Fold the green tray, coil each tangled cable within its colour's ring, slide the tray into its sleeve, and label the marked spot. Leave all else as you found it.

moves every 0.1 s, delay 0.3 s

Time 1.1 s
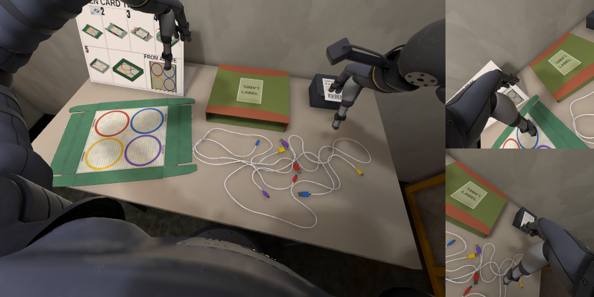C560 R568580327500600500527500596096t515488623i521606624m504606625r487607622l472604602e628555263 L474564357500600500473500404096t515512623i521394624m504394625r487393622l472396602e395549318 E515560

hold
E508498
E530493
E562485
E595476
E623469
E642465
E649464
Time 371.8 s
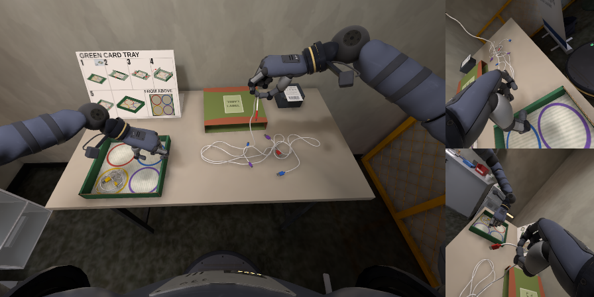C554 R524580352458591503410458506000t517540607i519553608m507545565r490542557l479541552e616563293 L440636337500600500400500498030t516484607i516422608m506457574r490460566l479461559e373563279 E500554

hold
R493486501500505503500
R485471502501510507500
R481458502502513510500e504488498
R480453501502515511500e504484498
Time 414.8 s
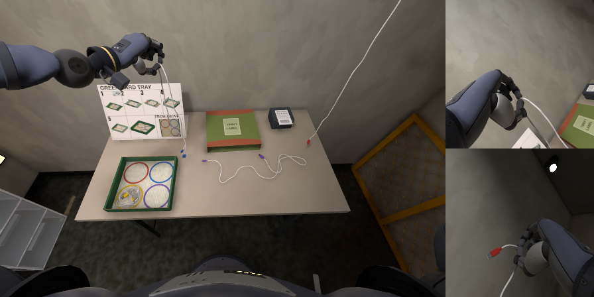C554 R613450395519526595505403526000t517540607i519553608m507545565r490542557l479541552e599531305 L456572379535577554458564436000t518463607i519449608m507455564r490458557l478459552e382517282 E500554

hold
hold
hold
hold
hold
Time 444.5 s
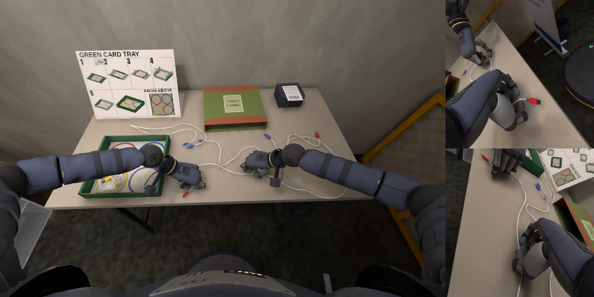C554 R530666338500600500413500549003t518534606i518560608m506544574r490540566l479539559e611593281 L472666323501600500400501507005t517468606i518439607m506457574r490460566l479461559e388583289 E500554

L498503500i500504501
Lt500499500i501504501
Lt500504500i500504501
Li500505500
Li500504500
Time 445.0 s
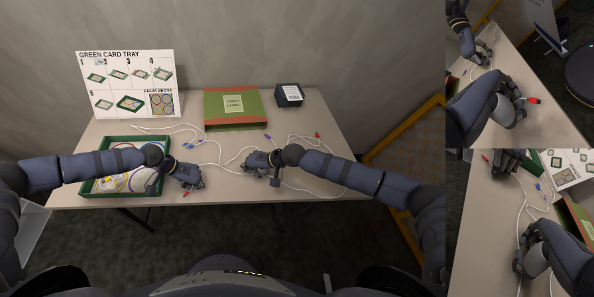C554 R530666338500600500413500549003t518534606i518560608m506544575r490540566l479539559e611593281 L472666323501600500400501507000t518463606i519443607m506457574r490460566l479461559e388583290 E500554

Li501504500
Li500504500
hold
Lt500498500i500501500
Lt500495499i500502499m500500498r500500497l500500498
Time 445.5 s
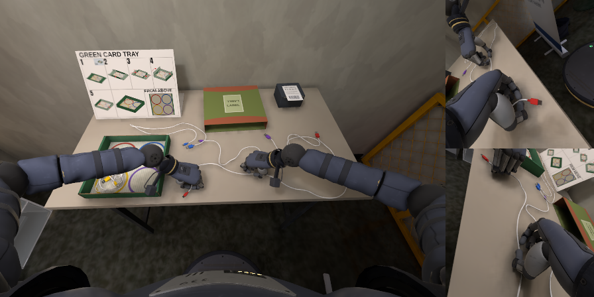C554 R530666338500600500413500549003t518534606i518560608m506544574r490540566l479539559e611593281 L472666323500600500400500507000t518467606i520449607m506457574r490460566l479461559e388583290 E500554

Ri499502501 Lt500495498m500500497
Lt500496498i500503498m500500497r500500497l500500497
Lt500496499m500500497r500500497
Ri499502502 Li501503499m500500497r500500497l501499498
Lm500500497r500500497l501499498
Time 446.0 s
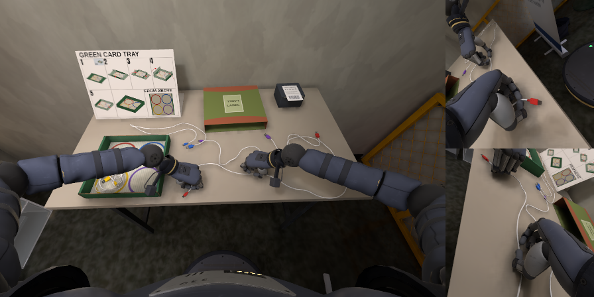C554 R530666338500600500413500549003t518534606i518560608m506544575r490540566l479539559e611593281 L472666323500600500400500507000t518464606i520450607m506457572r490460564l479461557e388583290 E500554

Lm500500497r500500497l500499498
Li500504499m500500497r500499498l500500498
Ri499502502 Lm500500497r500499498l500499498
R505503500 L497502501500495500500i500504498m500499498
R512503500500499500500 L495503504500487500500t500496499r499499499
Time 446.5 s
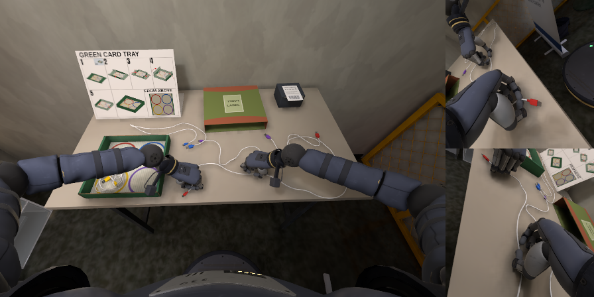C554 R530666338500600500413500549003t518534606i518560608m506544574r490540566l479539559e611593281 L472666323500600500400500507000t518463606i520451607m506457567r490460559l479460554e388583290 E500554

R519503501 L493502505500482500500
R523503501499499499500 L493502505500480500500r500499499
R524503501499498499500 L494502505500480501500
R525503502i500500501 L494502505500480501500
R523503502 L494502504500481500500
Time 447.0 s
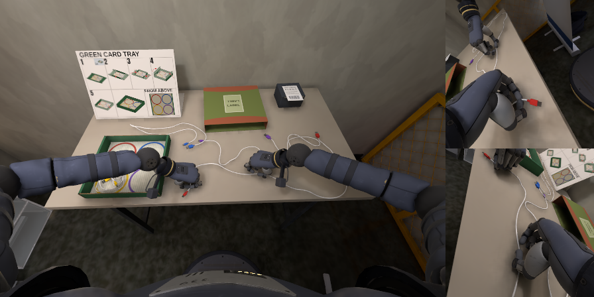C554 R535665338499600501412499548004t518534606i518561608m506544575r490540566l479539559e614592279 L470666324501600500401501488000t518464606i520451607m507456565r490459558l479459552e386582288 E500554

R520503501500499500500 L495501504500481500500
R512503500 L495501504500480500500
R506503500 L495501505500478500500
Ri499500501 L495501505500476501500t500496498
L496501504500475501500
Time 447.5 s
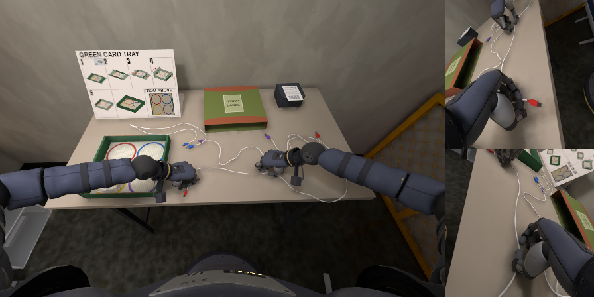C554 R546665339499600501411499546004t518534606i518561608m506544575r490540566l479539559e618588276 L468666326501600500411500454000t518464606i519451607m507456565r490458557l479459552e383583282 E500554

Ri500499501 L497501504500472500500e504519484
R502503499 L498501505500469500500
L498501506501465501500
L499501505501462501500
L500501505500458501500e526532493
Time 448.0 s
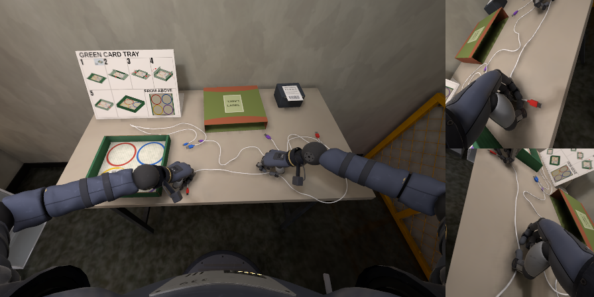C554 R547666339499600501411499546003t518534606i518560608m506544575r490540566l479539559e619588275 L466666329501600499446500416000t518464606i520451607m507456565r490458557l479459552e384595272 E500554

Ri499500500 L500501505500455500500e533533498
L501501505500452501500e540533501
L501501504500450501500e548533503
L501501503499453501500e548528504
L500501502499459501500
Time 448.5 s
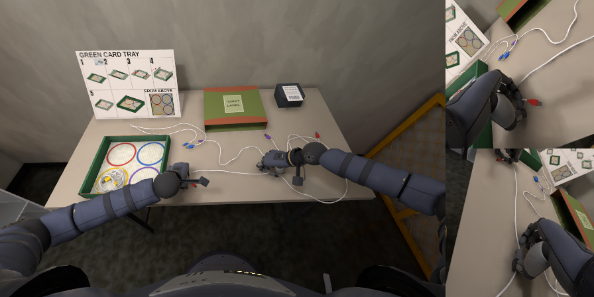C554 R547666339499600501411499546003t518534606i518560608m506544575r490540566l479539559e619588275 L465666331501600500512500401000t518464606i520451607m507456565r490458557l479459552e394608268 E500554

L500501501499473501500
L500501500500488501500
hold
Rt500500501
hold
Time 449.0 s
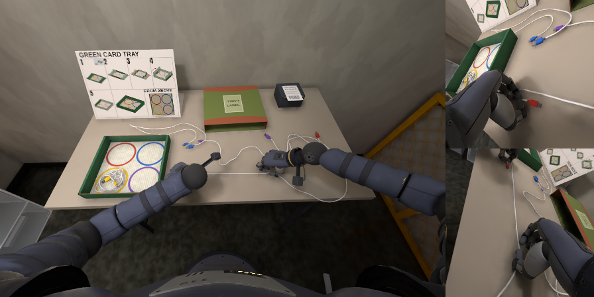C554 R546666339499600501411499546003t518534606i518560608m506544575r490540566l479539559e619588275 L465666332501600500572499430000t518464606i520451607m507456565r490458557l479459552e415621269 E500554

hold
Lt500497499i500501499m500500502r500500502l500501501
Lt500499500i499495500m500499504r500501504l500500503
Rt499500500 Lt500500501i499491501m500500504r500502508l500501504
Li499491501m500501507
Lt500501501i499492502m500502505
Lm500501504l500500502
